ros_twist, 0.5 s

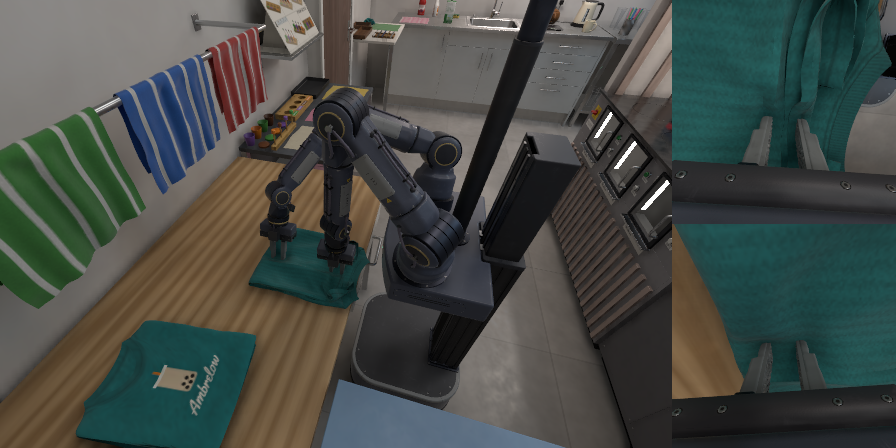R 519 132 841, -1 31 -95, -100 -2 0, 24. L 310 134 840, 1 -8 -100, -100 -2 -1, 24. Base. Camera 138 738 1650, 20 -69 -69, -96 -28 0

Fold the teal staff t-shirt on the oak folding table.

right_twist: {linear: {x: -0.002, y: 0.002, z: 0.000}, angular: {x: 0.00, y: -0.01, z: 0.00}}
right_gripper: {position: 0.014}
left_twist: {linear: {x: -0.037, y: 0.001, z: 0.002}, angular: {x: 0.00, y: 0.01, z: 0.00}}
left_gripper: {position: 0.061}
cmd_vel: {linear: {x: 0.000, y: 0.000}, angular: {z: 0.000}}
